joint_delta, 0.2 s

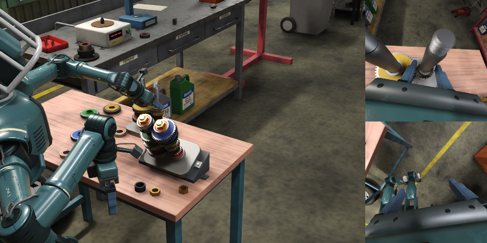R joints 107 89 -79 132 -70 110 -133, 279 -348 224, -1 0 -100, 0 -100 0, 110. L joints 87 54 -92 102 -137 75 80, 597 319 139, 65 29 -70, 41 -91 1, 46. Torso joints 337. Base. Camera 150 -1395 985, 27 84 -46, 95 -32 -2

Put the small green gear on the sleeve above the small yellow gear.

L503515505554498534523500 B500500500
